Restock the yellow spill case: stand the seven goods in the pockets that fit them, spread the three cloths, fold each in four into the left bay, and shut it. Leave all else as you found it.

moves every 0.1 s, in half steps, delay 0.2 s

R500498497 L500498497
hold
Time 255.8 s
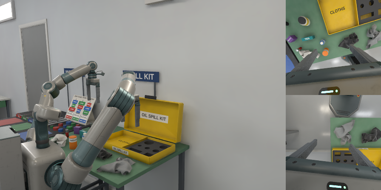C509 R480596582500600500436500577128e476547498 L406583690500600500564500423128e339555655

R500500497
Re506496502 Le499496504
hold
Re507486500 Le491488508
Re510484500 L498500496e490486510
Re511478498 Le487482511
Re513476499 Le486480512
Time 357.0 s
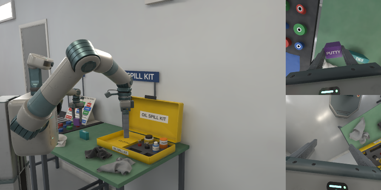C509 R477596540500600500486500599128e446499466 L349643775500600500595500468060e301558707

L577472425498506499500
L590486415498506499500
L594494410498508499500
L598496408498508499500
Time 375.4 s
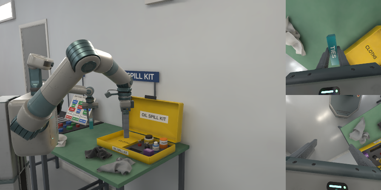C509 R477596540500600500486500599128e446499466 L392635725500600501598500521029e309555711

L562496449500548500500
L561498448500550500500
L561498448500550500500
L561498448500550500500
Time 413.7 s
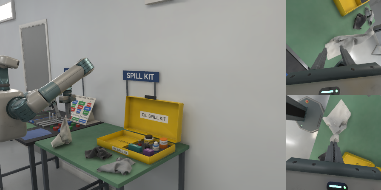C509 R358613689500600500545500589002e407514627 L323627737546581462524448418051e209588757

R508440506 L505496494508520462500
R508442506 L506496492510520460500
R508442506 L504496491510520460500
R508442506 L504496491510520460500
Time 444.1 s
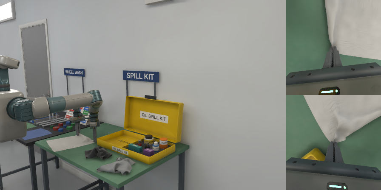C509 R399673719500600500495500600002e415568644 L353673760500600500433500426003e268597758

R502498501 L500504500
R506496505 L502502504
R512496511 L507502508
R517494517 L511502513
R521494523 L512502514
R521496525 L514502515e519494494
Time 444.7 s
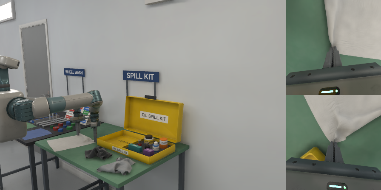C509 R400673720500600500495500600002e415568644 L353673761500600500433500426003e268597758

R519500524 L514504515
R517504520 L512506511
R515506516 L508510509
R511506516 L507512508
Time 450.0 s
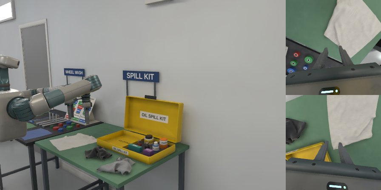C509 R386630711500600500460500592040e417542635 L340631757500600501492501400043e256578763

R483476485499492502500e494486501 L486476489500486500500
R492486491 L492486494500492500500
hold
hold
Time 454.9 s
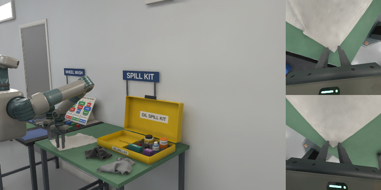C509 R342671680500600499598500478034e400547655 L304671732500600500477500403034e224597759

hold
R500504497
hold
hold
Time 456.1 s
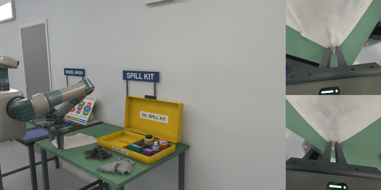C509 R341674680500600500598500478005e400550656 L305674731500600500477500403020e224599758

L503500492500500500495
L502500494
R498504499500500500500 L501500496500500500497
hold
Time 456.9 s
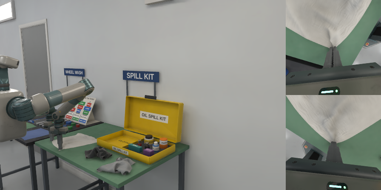C509 R340674682500600500598500478000e399551657 L305674730500600500477500403002e226600759

R503488502 L503486500
R505476504 L505474504500500500504
R506466505 L506464505
R506464502 L506464505
R506470502 L506470502
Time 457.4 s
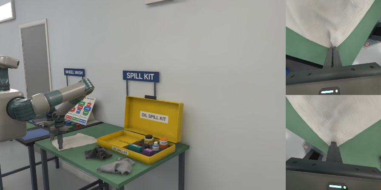C509 R340672682500600500598500478000e400550657 L306672730500600500477500403002e226599759

L503480502
R502490501
hold
L500498497
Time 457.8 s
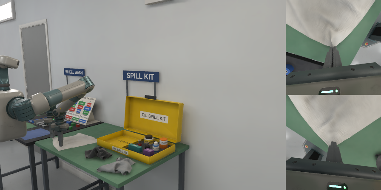C509 R341667683500600500598500478000e400546655 L307667731501600500477500403002e227597759

hold
hold
R497504490500498500518
R493508485500498500540e496504505
R491516478500496500538e494510508
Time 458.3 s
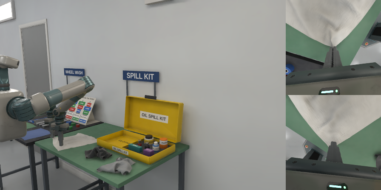C509 R341667683500600500598500478000e400546655 L307667731500600500477500403002e227597759

R489518477500496500511e493512510
R490518480500496500500
R493518485
R499516492
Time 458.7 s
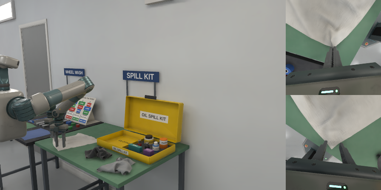C509 R340669681500600500598500480048e400547656 L307667731500600500477500403002e227597759

R501516496
R500514497
R500514497
hold
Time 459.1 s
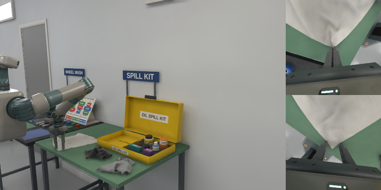C509 R340672679500600500598500481048e399549657 L307667731500600500477500403002e227597759

hold
hold
hold
R500502497500500500490
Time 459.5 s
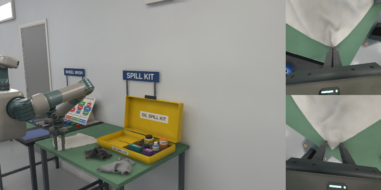C509 R339674679500600500598500481048e399551657 L307667731500600500477500403002e227597759

R500502497500500500490
R500502497500500500503
hold
R498502499500500500491
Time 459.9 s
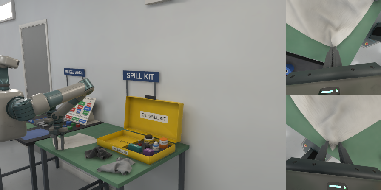C509 R339674680500600500598500481041e399551657 L307667731500600500477500403002e227597759

hold
hold
hold
R498502499500500500494
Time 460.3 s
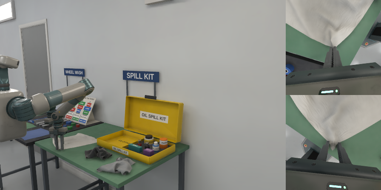C509 R339674680500600500598500481032e399551657 L307667731500600500477500403002e227597759

hold
R498502499
hold
R498502499500500500492
hold
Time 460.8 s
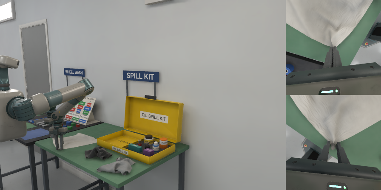C509 R339674680500600500598500481026e399551657 L307667731500600500477500403002e227597759

hold
hold
R498502499500500500494
hold
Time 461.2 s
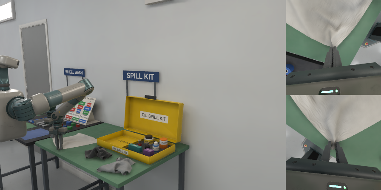C509 R339674680500600500598500481018e399551658 L307667731500600500477500403002e227597759

hold
hold
R498502499500500500494
R498502499500500500494
R499502502500500500495
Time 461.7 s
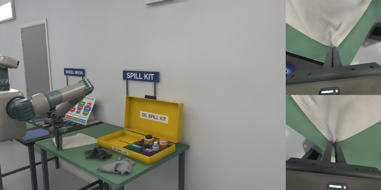C509 R339674680500600500598500481012e399551658 L307667731500600500477500403002e227597759

hold
hold
R500502497
hold
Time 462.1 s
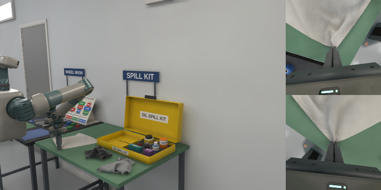C509 R338674681500600500598500481003e398551658 L307667731500600500477500403002e227597759

hold
R503494500 L501494498
R504484501 L501490498
R508468506 L503484500502498501500
R512454507e507464483 L504478501
R519448511502498501500e509456477 L510472503
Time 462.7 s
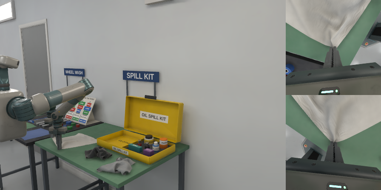C509 R339673681500600500598500481003e399550658 L307667731500600500477500403002e227596760

R527444515503496500500 L515464506501496498500
R542440524505494496500 L529454511504492495500e522478507
R559434531505490494500 L541444515506488495500e530474510
R572428538507488490500 L551434518509486492500e537470510
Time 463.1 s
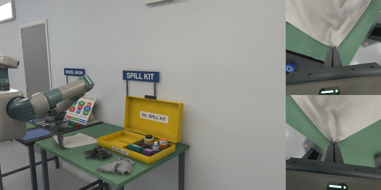C509 R341666683500600501598500482003e400544654 L308663732500600500478500402002e228595760

R579424541507486490500 L557428520509484492500e542468511
R584422542510484490500 L558424523510482490500
R585420543510484490500 L558422523510482490500
R584420544510484490500 L559422524510482490500
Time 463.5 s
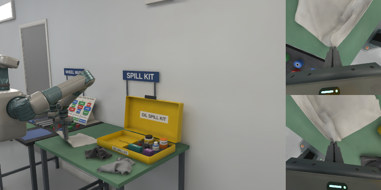C509 R352654689504600504599497488003e403534647 L316653735504600504486505401002e233590762

R583420546508486489500 L561422525510482490500
R582420548508486489500 L560422529508484489500
R579420548508488489500 L561422532508486489500
R576418551510490490500e509472464 L559420538510488490500
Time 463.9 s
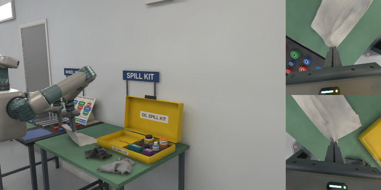C509 R366641697509599510600492497003e408527638 L325641740509599510496510401002e241584763

R574418555510492490500e504472471 L559420541510490490500
R572418558510494490500 L560418549512494491500
R568418560510496490500 L560416554510496490500
R565416563510498490500 L561416559510498490500
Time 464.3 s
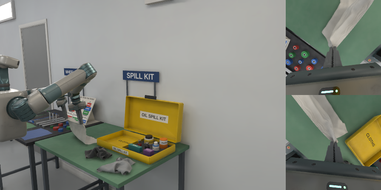C509 R379628705513598515599486502003e410522631 L335628746514598515504515401002e248578763

R563416563510498490500 L561416562510498490500
R561416565510500490500 L561416565512498491500
R561416565512500491500 L560414567512498491500
R560414567512500491500 L560414567512500491500e543452492
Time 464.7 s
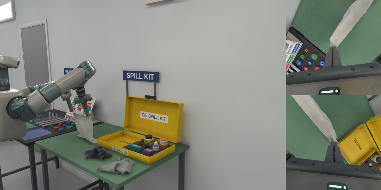C509 R390615716518596520598481503002e409519629 L345615755518596520507519402002e254572763

R560414567510500493500 L560414567512500491500
R561416565509500492500e479494522 L560414567512500491500
R560416564510500490500 L559416565512500491500
R553424559510500490500 L553424559510500493500
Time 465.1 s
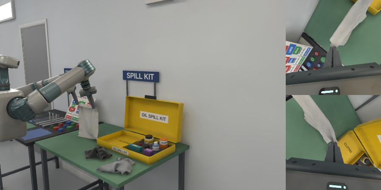C509 R400602727522594525597476502002e407517630 L356601767522594525508524403002e261564762

R546434549509500492500 L545432550509500492500
R534450535506500495500 L533450537
R523466522505500496500 L522464524505500496500
R512480511 L512480511
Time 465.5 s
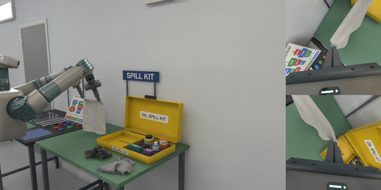C509 R409589737526592530596472501002e404516633 L365589777526592529509528404002e268558760

hold
hold
hold
hold
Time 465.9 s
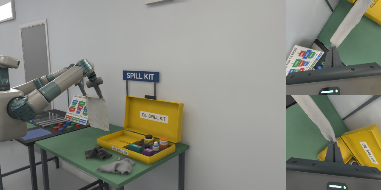C509 R412585740528591531596471501002e403516634 L368584781528591531510529405002e270555759

hold
hold
hold
hold
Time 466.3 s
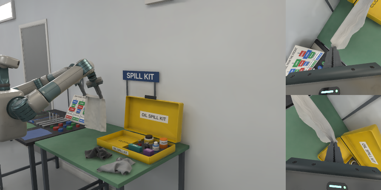C509 R412585741528591532596471500002e403516634 L368584781528591531510530405002e270555759

hold
hold
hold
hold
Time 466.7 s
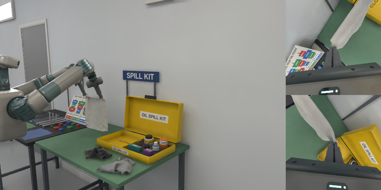C509 R412585741528591532596471500002e403516634 L368584780528591531510530405002e270555759

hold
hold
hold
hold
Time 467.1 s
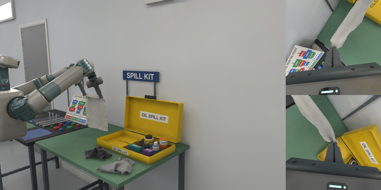C509 R412585741528591531596471500002e403516634 L368584781528591531510530405002e270555759

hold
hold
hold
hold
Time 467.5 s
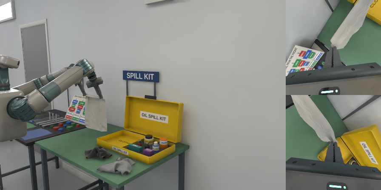C509 R412585741528591531596471500002e403516634 L368584780528591531510530405002e270555759

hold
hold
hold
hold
